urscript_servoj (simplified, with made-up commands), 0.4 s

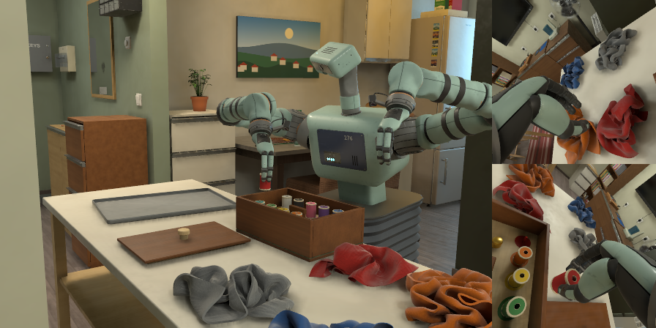R joints 111 34 -72 79 106 -73 45, 583 80 183, -1 -1 -100, 67 74 -1, 21, tips 13 22 104, 18 55 105, 4 56 105. L joints 111 102 -75 110 113 -94 79, 520 387 261, 0 0 -100, -96 -28 0, 21, tips 12 -23 104, 18 -56 105, 3 -56 105. Torso joints 162. Base. Camera 1515 948 442, -69 -70 -17, -71 70 0
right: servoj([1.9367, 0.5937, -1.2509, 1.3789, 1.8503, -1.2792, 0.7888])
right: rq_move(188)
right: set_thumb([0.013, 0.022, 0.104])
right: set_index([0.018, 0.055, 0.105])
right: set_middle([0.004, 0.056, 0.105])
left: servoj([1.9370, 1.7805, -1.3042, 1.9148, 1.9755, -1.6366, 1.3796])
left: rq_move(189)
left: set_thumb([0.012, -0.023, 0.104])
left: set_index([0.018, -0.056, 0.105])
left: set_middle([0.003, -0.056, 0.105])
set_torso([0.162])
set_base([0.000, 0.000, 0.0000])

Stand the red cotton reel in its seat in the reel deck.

right: servoj([1.9722, 0.3278, -1.2718, 1.1854, 1.7737, -1.2348, 0.8270])
right: rq_move(235)
right: set_thumb([0.014, 0.036, 0.100])
right: set_index([0.017, 0.046, 0.103])
right: set_middle([0.004, 0.052, 0.104])
left: servoj([1.9376, 1.7797, -1.3040, 1.9151, 1.9760, -1.6371, 1.3808])
left: rq_move(188)
left: set_thumb([0.013, -0.023, 0.104])
set_base([0.000, 0.000, 0.0001])
